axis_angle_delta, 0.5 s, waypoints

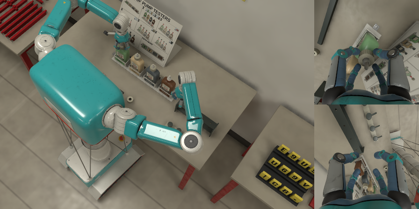R 356 -357 281, 1 1 -100, -49 87 0, 50, tips 0 -32 123, 32 0 123, 0 32 123, -32 0 123. L 424 150 164, -1 1 -100, 5 100 1, 44, tips 0 29 123, 29 0 123, 0 -29 122, -29 0 123. Base. Camera -311 -728 1796, 33 26 -91, 69 -72 4

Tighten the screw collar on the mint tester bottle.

right position: 0.0 0.0 0.1; gripper: 5.0; thumb: 0.0 0.0 0.0; index: 0.0 0.0 0.0; middle: 0.0 0.0 0.0; ring: -0.1 0.0 0.0
left rotation: -0.09 0.08 0.99 0.5; gripper: 3.8; thumb: 0.0 -0.4 0.0; index: -0.5 0.0 0.0; middle: 0.0 0.3 0.0; ring: 0.4 0.0 0.0
base: 0.0 0.0 0.0
